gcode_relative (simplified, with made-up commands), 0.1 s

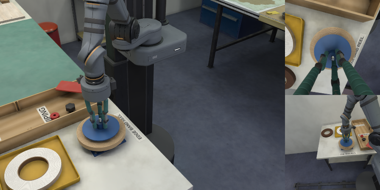R 296 -380 84, 1 0 -100, -82 57 0, 30. Base. Camera 1052 -700 833, -66 45 -61, 56 83 0

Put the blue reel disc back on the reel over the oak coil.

G91 G1 X-0.1 Y0.2 Z-4.2 A0.1 B0.1 C0.0 S54.7
